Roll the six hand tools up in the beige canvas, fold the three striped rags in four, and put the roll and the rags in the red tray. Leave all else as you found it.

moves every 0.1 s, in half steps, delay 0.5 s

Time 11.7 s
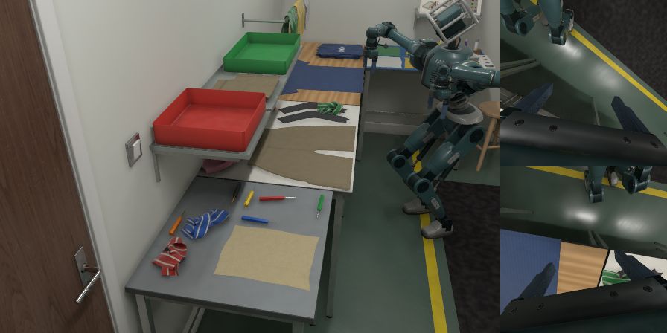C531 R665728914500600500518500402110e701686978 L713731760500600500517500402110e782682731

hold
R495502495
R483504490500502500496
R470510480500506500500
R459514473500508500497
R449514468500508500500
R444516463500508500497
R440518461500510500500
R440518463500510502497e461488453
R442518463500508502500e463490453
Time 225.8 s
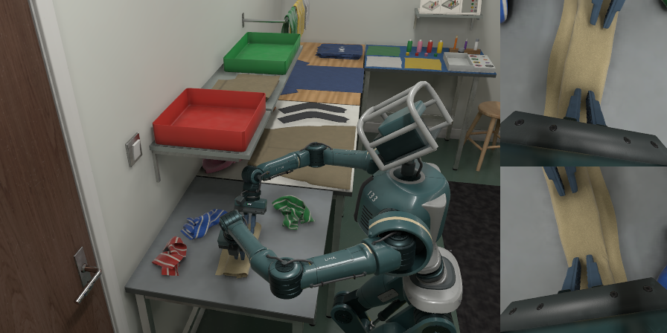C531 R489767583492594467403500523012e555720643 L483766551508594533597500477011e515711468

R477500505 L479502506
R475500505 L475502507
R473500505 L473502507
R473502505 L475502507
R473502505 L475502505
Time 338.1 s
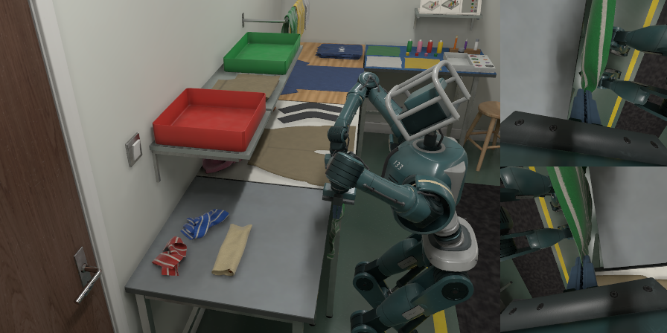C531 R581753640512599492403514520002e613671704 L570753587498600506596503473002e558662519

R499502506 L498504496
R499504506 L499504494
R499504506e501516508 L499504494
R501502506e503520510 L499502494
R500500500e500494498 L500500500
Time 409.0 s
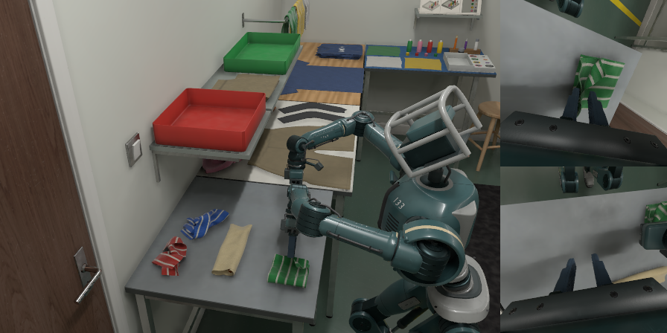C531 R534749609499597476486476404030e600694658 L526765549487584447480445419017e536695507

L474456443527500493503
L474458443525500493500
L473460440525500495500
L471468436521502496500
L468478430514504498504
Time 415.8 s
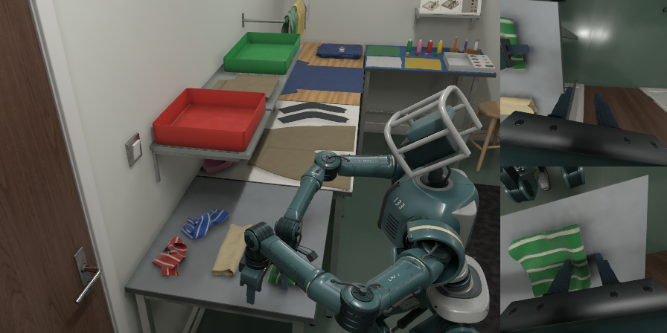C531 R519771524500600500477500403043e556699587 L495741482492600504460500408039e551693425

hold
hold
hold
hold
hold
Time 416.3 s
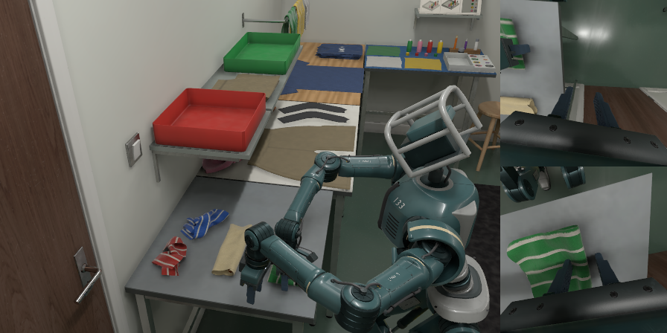C531 R519772524500600500477500403043e556700587 L495741482492600504460500408039e551693425

hold
R498502500
R498504500
R500504500498500500494
hold
R502504502500500500491
R502504504
R502504504500500500495
R501504506
R502504504498500500490
R501502506
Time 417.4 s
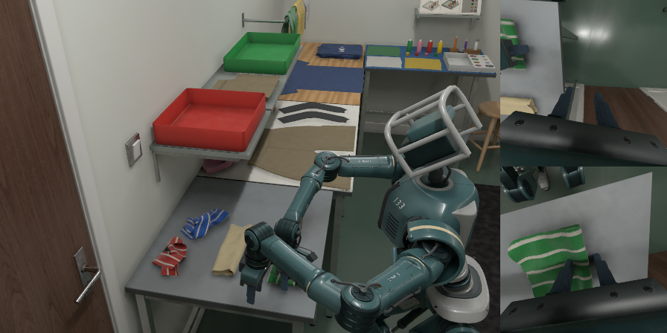C531 R519772525500600500477500403037e556700587 L495740482492600504460500408039e551693425

R501504506500500500497
R501504506
R501504506500500500493
R501504508
R503504508500500500494
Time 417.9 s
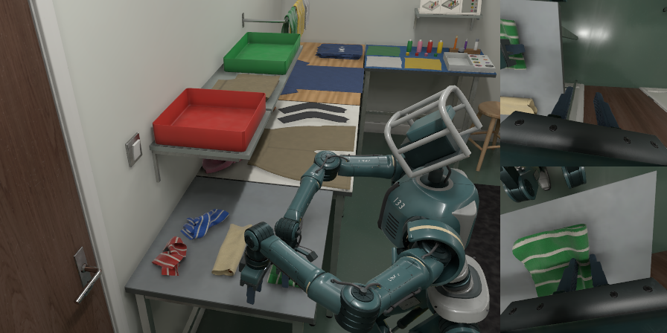C531 R519772526500600500477500403018e556700589 L495741482492600504460500408039e551693425

R503504508500500500494
R501504508500500500495
R501504508
hold
R502504504
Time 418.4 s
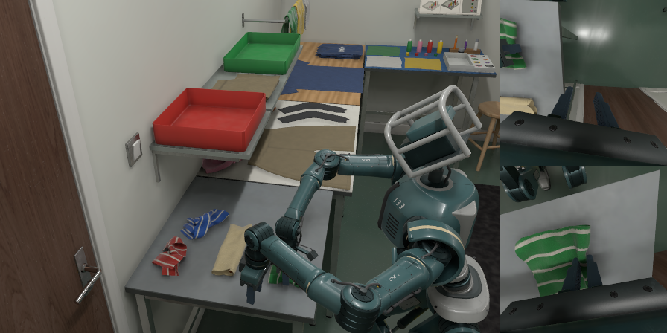C531 R520772527500600499477499403012e556700590 L495741481492600504460500408039e551693425

R502504504502500498490
hold
R500506502
hold
hold
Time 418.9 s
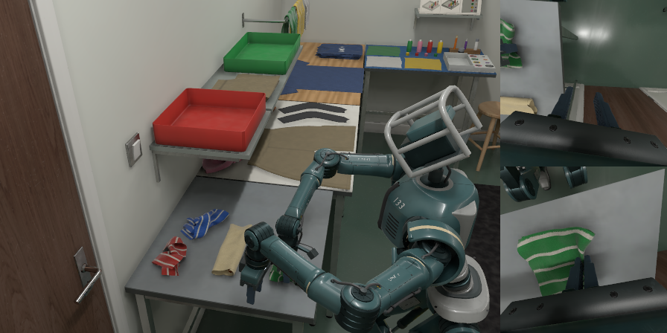C531 R520772528500600499476499403004e557699592 L495741482492600504460500408039e551693425

R500496502
R502490504
R501482506500498500500
R501472506
R501466508
R501464510
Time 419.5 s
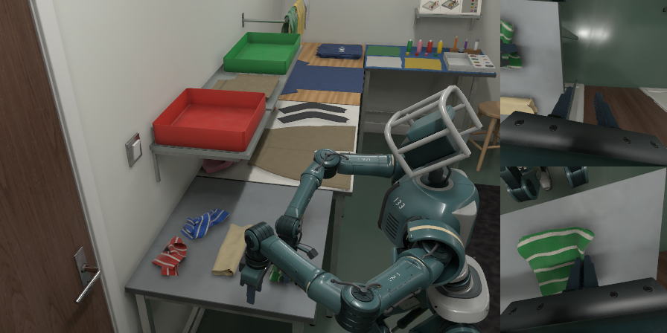C531 R520772529500600500476500403004e557699592 L495740482492600504460500408039e551693425

R502462514
R504462517
R502464516
R502468518
R504468521
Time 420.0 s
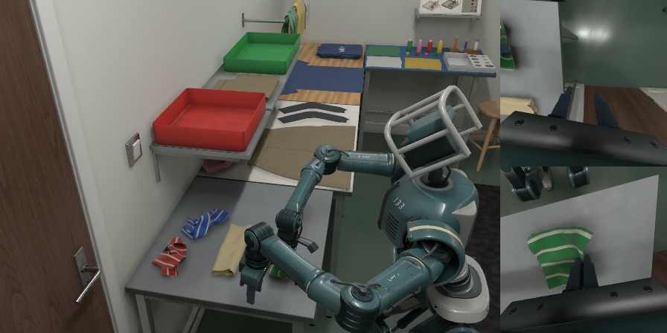C531 R520766530500600500477500403004e557696594 L495741482492600504460500408039e551693425

R504468521
R501468522
R501470524
R503470527
R503472525
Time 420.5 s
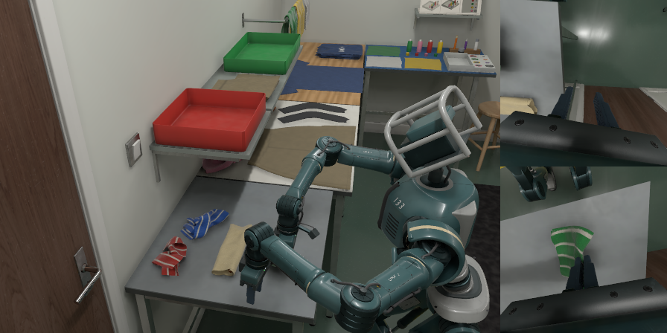C531 R521756535500600500477500403004e558690599 L495741482492600504460500408039e551693425

R503472527
R501472528502500500500
R501474528
R501478522
R502484516
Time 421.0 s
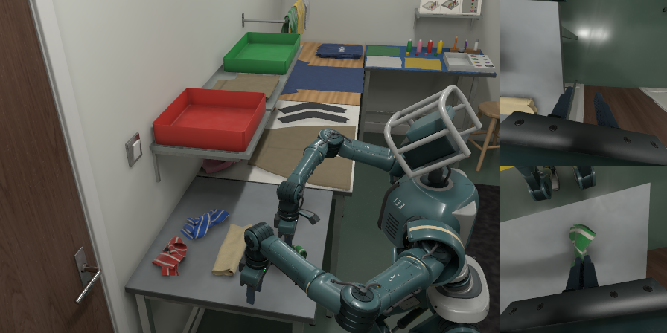C531 R522748541500600500477500403004e560686605 L495741482492600504460500408039e551693425

R501488510
R499494506
hold
hold
hold
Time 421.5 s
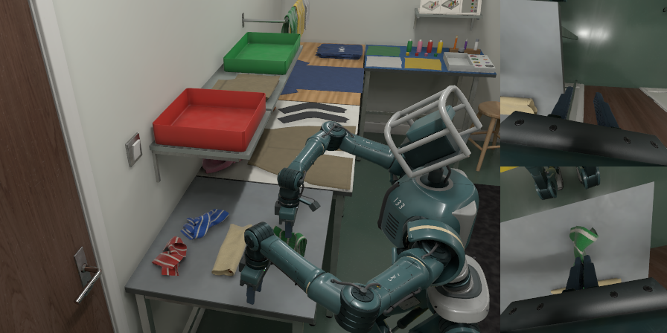C531 R522740548500600500477500403004e563682611 L495741482492600504460500408039e551693425

hold
hold
hold
hold
hold
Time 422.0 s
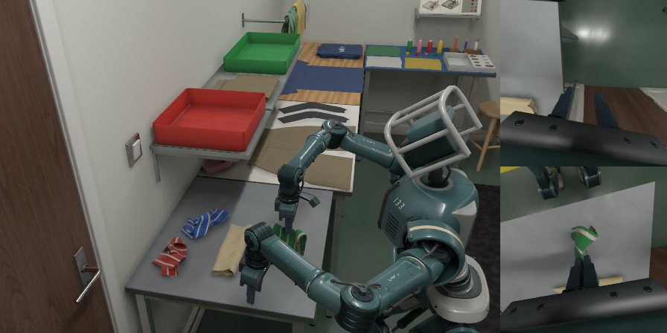C531 R522739550500600500477500403004e564682612 L495741482492600504460500408039e551693425

hold
R499500510
R495500522
R494500536
R493500543e514496532
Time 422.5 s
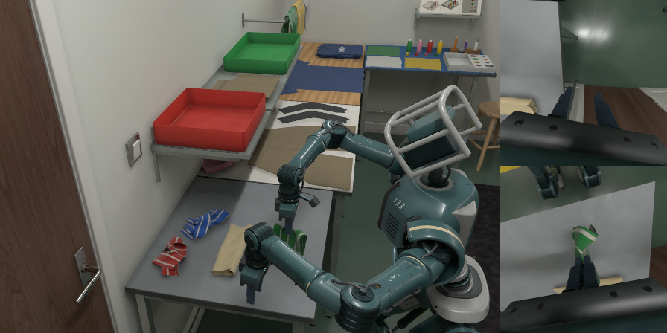C531 R522739550500600500477500403004e564682612 L495741482492600504460500408039e551693425

R490498551
R490498555
R489500559
R489500559
R489500557
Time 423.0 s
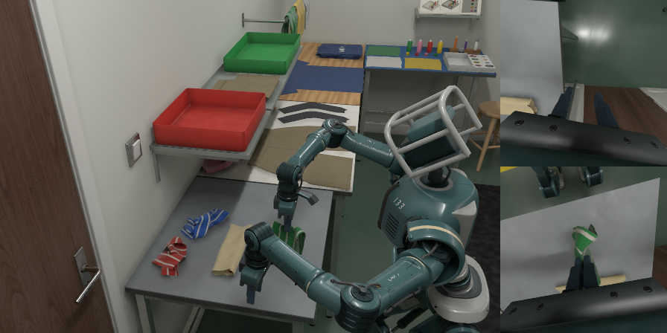C531 R522739554500600500477500403004e565682615 L495741482492600504460500408039e551693425

R489500557
R489498559
R489498559
R489500559
R491502559
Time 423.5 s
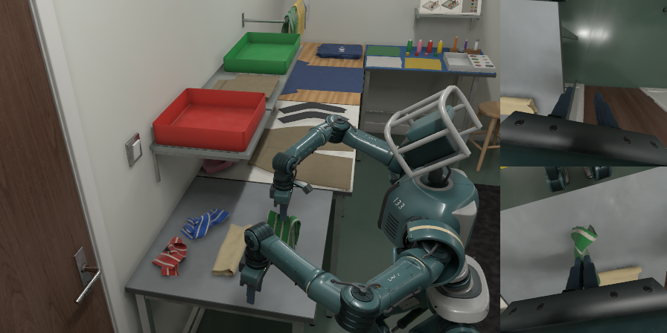C531 R519739569500600500477500403004e569683625 L495741482492600504460500408039e551693425

R497502558e523500529
R501504559e527502531
R503506557e525504529
R505508559500500500500
R505508559
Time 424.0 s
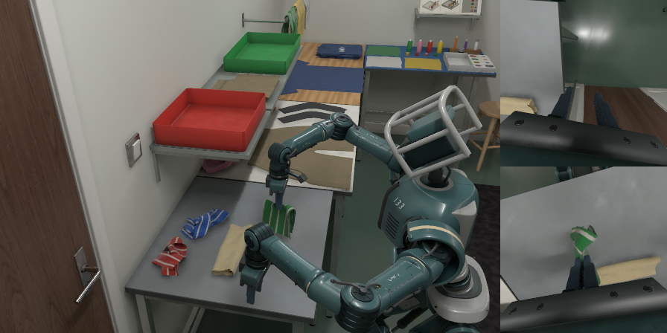C531 R516739586500600500477500403004e574684633 L495741482492600504460500408039e551693425

R507512557
R508518553496500502500
R510522552492500503500
R510524550490500503500
R511526548490500501500
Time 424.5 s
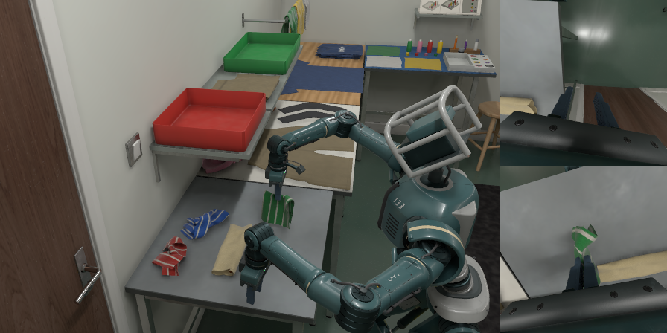C531 R517740602500600500477500403004e580686641 L495741482492600504460500408039e551693425

R511528548490500503500
R511528546488500503500
R511528546488500503500
R511528546488502503500
R511530546485502504500e532516520
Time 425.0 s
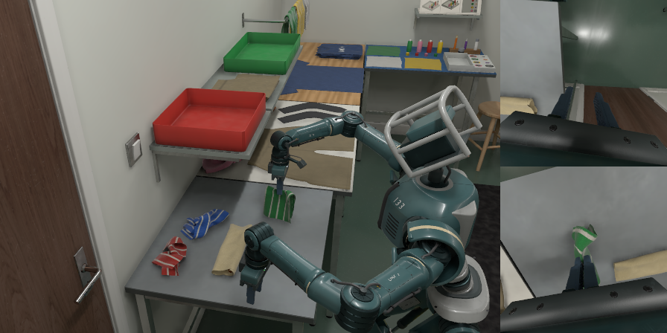C531 R519745617499600494477494403004e588690650 L495741482492600504460500408039e551693425

R509530545485500504500
R509532545486500502500
R509534545486500502500
R509534543485500504500
R509532541487500505500
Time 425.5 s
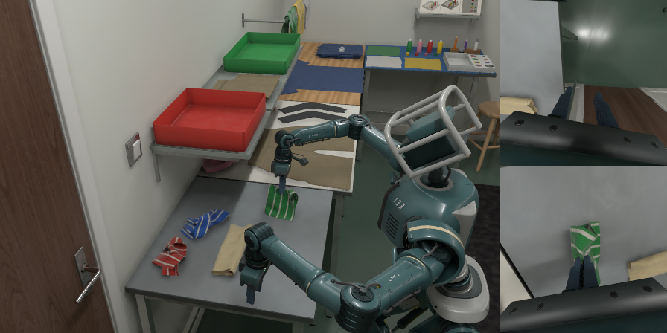C531 R522753630496599483477483404004e597697657 L495741482492600504460500408039e551693425

R509532541492500503500
R506528533494500501500e508528501
R503520523494498501500e502548500
R504516519496500502500e506564499
R505510513e506546499
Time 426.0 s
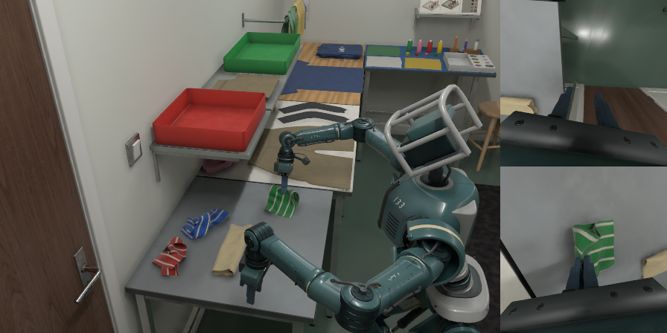C531 R525762642493595470478469408004e603702660 L495741482492600504460500408039e551692425

R503504506e504518498
R500500500500500500500
hold
R500500500
hold
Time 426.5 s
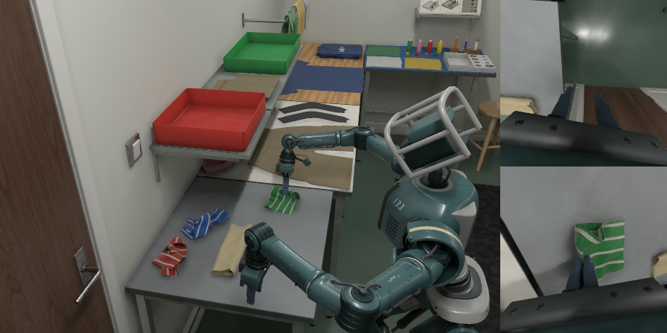C531 R527769650491593463479462410004e606713661 L495741481492600504460500408039e551693425

R500498500500500500510
R500496502500500500506
R501494506500500500520e500514498
R501492508e498524496
R501494506500500500518e498522496
R502494504e498514498
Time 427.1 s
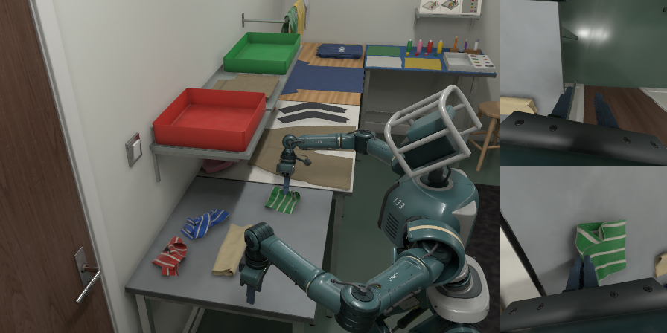C531 R527769651491593463479462410004e606716660 L495741482492600504460500408039e551692425

R502498504e498512498
R500500502
hold
hold
R502492502502502498500
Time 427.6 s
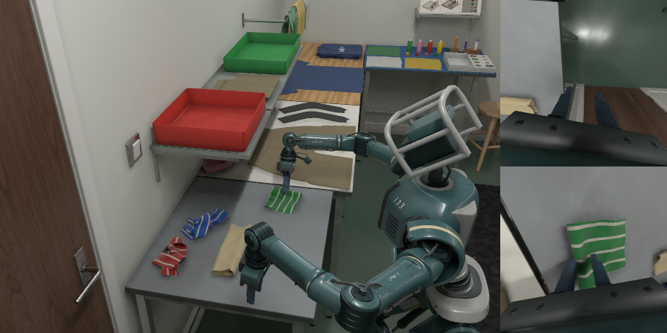C531 R528768653491593463479462410032e606719660 L495741482492600504460500408039e551692425

R502484504506504497505
R501476506511506495500
R503470506513508493508
R510466501515510494500
R517464496513514493500
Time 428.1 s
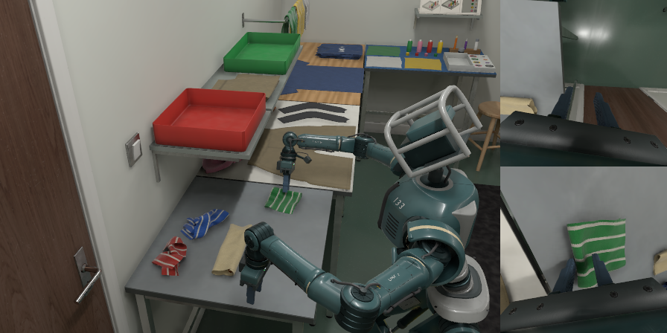C531 R528767653491593464479462410032e606721659 L495741482492600504460500408039e551693425

R521468490511518493500
R528472485507520493500
R530478481505520495500
R530478481505520495500
R529478479503518494500
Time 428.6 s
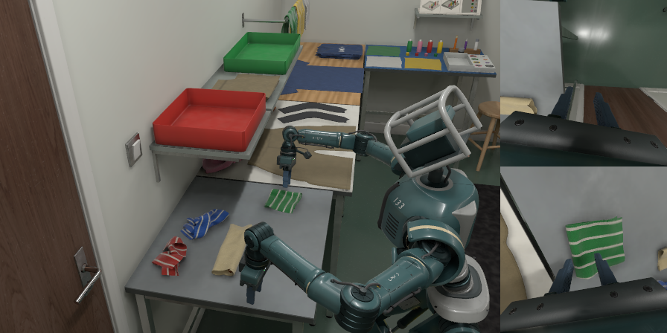C531 R529761654494596473471473408040e606717660 L495741482492600504460500408039e551693425

R529478479503518494500
R528482481503518494500
R526484485504516496500
R519486488502512496500
R513490491500510498500
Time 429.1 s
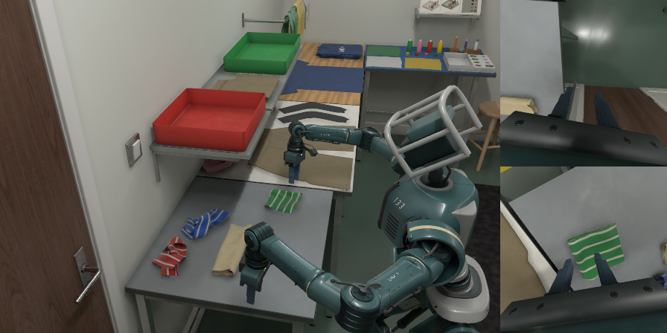C531 R536753650495598482453482414040e612714663 L495741482492600504460500408039e551693425

R507496495500504498500
hold
R498500500500500500500
hold
hold
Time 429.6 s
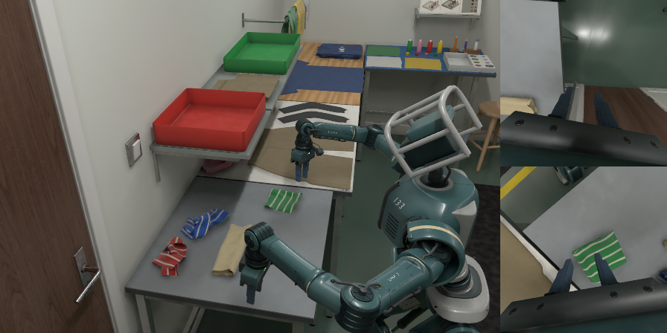C531 R543748645497599486440487421040e617712664 L495741482492600504460500408039e551693425

R500500496496502498500 L498500504500494500500
R501500490492506497500 L497502508500488500500
R500500482490508497500 L496502514500480500500
R499498476487510494500 L494502515500474498500
R499498474483512492500 L492504519502470498500
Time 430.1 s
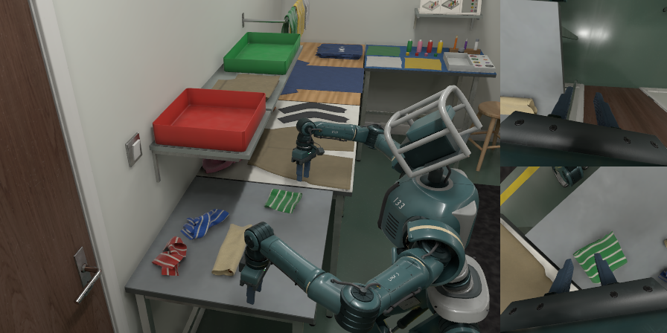C531 R544747645497599486438487423040e617712664 L495741482492600504460500408039e551693425

R499498474483514492500 L492504519502470498500
R499496470483514494500 L493502521500468500500
R499496470481514494500 L492502521500466500500
R499498472481514492500 L492504521502466498500
R499498472481514492500 L492504521502468498500
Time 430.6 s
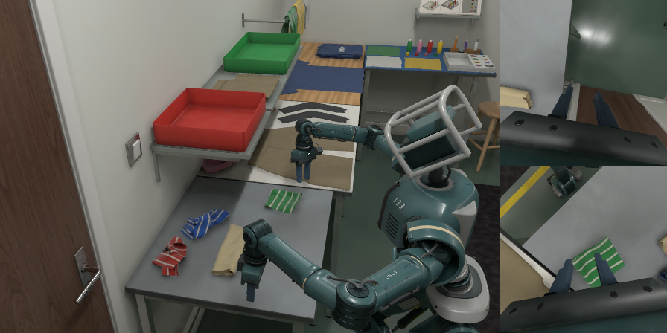C531 R544747640499597477432483429040e616713664 L494741485492600503477501403039e549692428

R499496472483514494500 L492504521500468500500
R497496471483514494500 L493504521500466500500
R497498470481514492500 L493504521502466498500
R497498470481514492500 L492502521502468498500e490490521
R499496472481514492500 L492502521500468500500
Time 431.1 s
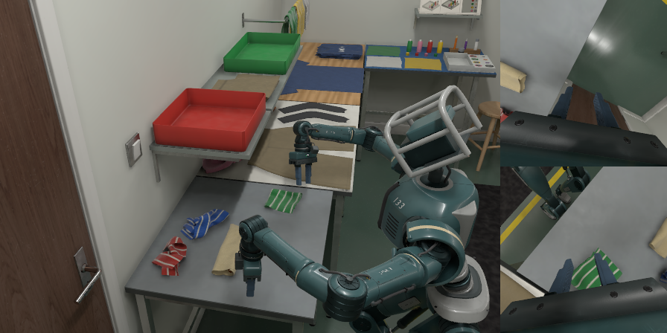C531 R543746632502592460422477442040e615714663 L491742490493600501508502400039e545692433

R499496472481514494500 L493502521500468500500
R497496471481516494500 L492504521502466498500
R497496471481516492500 L492504521502466498500
R497498471481514492500 L492502519502468500500
R496498469483514494500 L493502521500468500500
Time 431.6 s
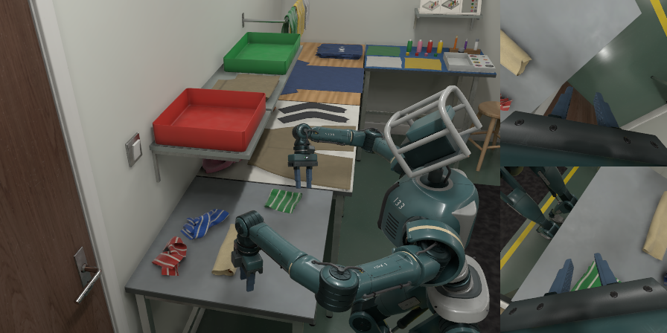C531 R543746624501583445413474458040e614716663 L489743496494600500539502408039e542691438

R494500467483514494500 L493504521500466500500
R494502465481514492500 L493504521502466498500
R494504465481514492500 L492504521502468498500
R494502467481514494500e508504501 L492504521502468500500
R494502467481514494500 L493504521500468500500
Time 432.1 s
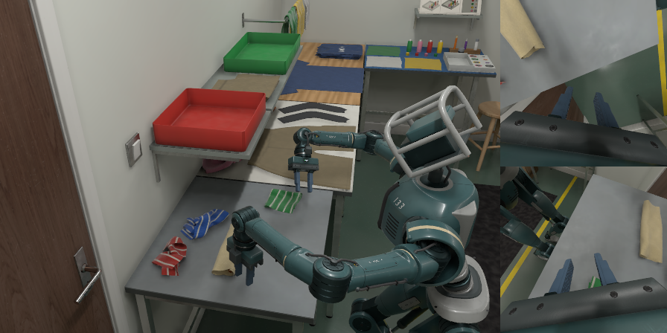C531 R542745616498572431407474476040e616718663 L487744502495600499566503425039e539690444

R492502467481514492500 L493502521500466498500
R492502467481516492500 L492502521502466498500
R492502467483514494500 L492504521502468500500
R494502469483514494500 L493504521500468500500
R494502469481514492500 L492504521500466498500
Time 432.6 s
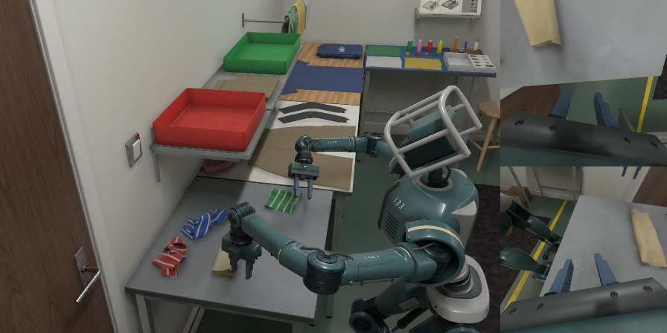C531 R540745607492559420403477493040e618721663 L485745508496600499586503450039e536690450

R494502469481514492500 L492504521502466498500
R492502467483514494500 L492504521502466500500
R492502467483514494500 L493502521502468500500
R492502469481514492500 L493502521500470498500
R493502471483514492500 L492502519500470498500e497494526
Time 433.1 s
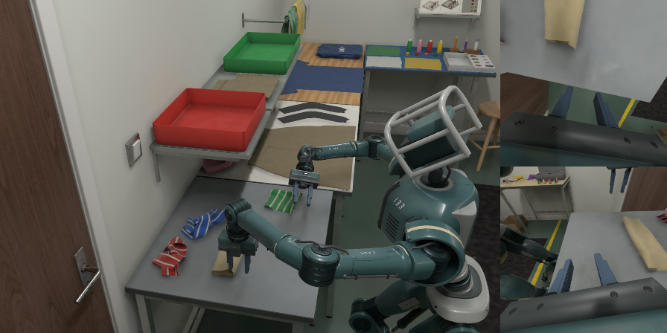C531 R538746598484545412402485510040e619723663 L483746514498600499598502479039e534690457

R493502475485512494500 L494504517500472500500
R496502481488510497500 L496502514502480500500
R497500488492506497500 L497502510502486500500
R499500494 L498500504500492500500
R500500498498502500500
